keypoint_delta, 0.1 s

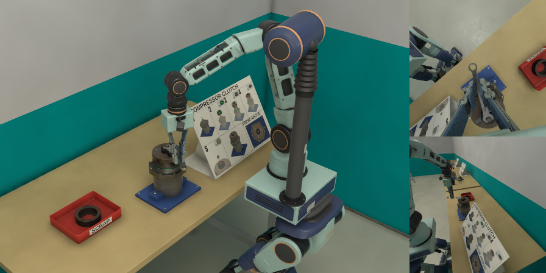R -83 1031 1556, 1 100 -1, -91 0 -42, 12. Base. Camera 1259, 0 52 85, 100 -1 0

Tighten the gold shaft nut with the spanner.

R497499499490500497510500507 B500500500
